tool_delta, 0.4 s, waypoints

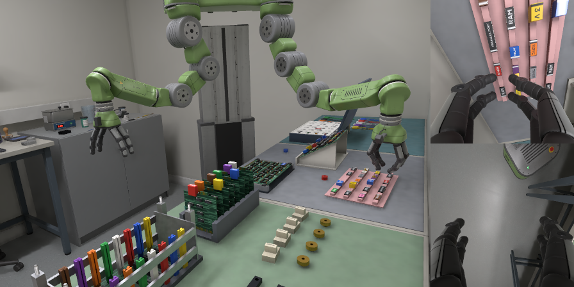R -399 284 1059, 0 100 0, 92 0 -38, 126, tips 18 -74 147, 18 74 147, -18 74 147, -18 -74 147. L 544 359 939, 7 99 10, -65 -4 76, 20, tips 18 18 146, 18 -18 147, -18 -18 146, -18 19 146. Base. Camera 425, -2 26 97, 100 6 0

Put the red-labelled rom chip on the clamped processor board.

R500500500m500500500 L500494520501498477499t500500500i500500499m500501500r500500500 B500500500
